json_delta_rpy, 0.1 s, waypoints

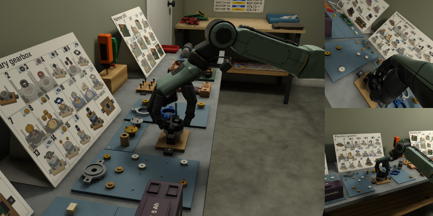R 571 -61 59, -1 1 -100, 100 -9 -1, 51, tips 21 19 149, 31 89 150, 9 89 150, -13 52 67. Camera 753 659 437, -19 -89 -42, -98 21 0

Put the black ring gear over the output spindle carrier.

{"arm": {"position": {"x": -0.6, "y": 0.2, "z": 1.1}, "grip": 0.49, "thumb": {"thumb_x": -0.1, "thumb_y": -3.1, "thumb_z": 0.0}, "index": {"index_x": 0.0, "index_y": 4.0, "index_z": 0.0}, "middle": {"middle_x": 0.0, "middle_y": 4.5, "middle_z": 0.1}, "ring": {"ring_x": 0.0, "ring_y": 0.1, "ring_z": 0.0}}}
